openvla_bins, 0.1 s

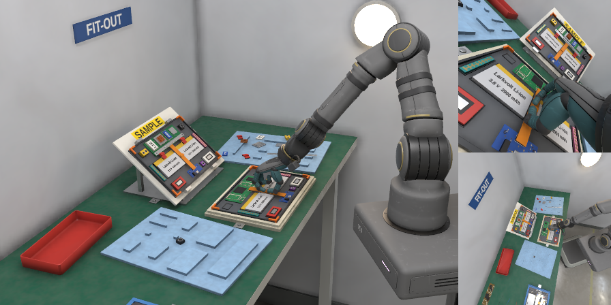R 101 111 1571, -3 93 36, -88 -19 43, 0, tips 15 30 88, 16 47 90, 5 38 53. Base. Camera 764, -3 -91 -41

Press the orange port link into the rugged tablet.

128 126 127 128 128 128 0 128 128 128 128 128 128 128 128 128 128 128 128
